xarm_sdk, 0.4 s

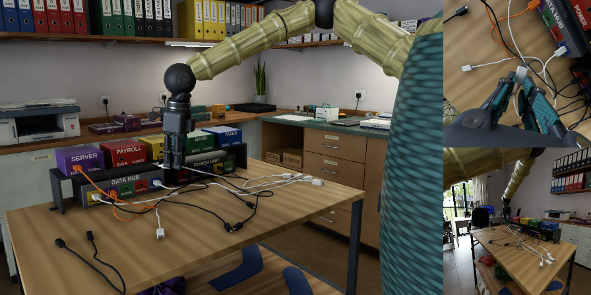R 760 -137 146, 11 5 -99, 32 -95 -1, 17. Base. Camera 132 565 398, 54 -81 -23, -84 -55 -2
arm.set_servo_cartesian([759.7, -137.1, 146.1, -179.6, -7.0, 18.3])
arm.set_gripper_position(127)
base.move(0.0, 0.0, 0.0)

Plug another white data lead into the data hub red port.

arm.set_servo_cartesian([827.1, -132.6, 94.5, -179.9, -7.4, -11.7])
arm.set_gripper_position(1)
